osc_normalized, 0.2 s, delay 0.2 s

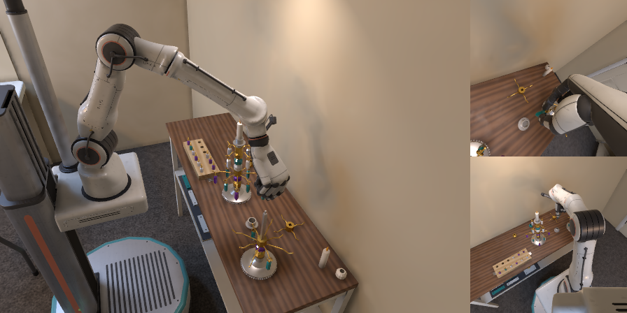R 563 -261 193, -17 14 -97, 41 -89 -20, 0, tips 28 53 176, 29 84 178, 8 57 91, -14 54 84, -30 54 77. Base. Camera 170 -952 945, 30 74 -60, 93 -36 3

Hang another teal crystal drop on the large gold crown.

[0.045, -0.228, -0.118, 0.002, 0.069, 0.036, 1.00, 0.000, 0.000, 0.000, 0.000, 0.000, 0.000, 0.000, 0.000, 0.000, 0.000, 0.000, 0.000, 0.000, 0.000, 0.000, 0.000, 0.000, 0.000]
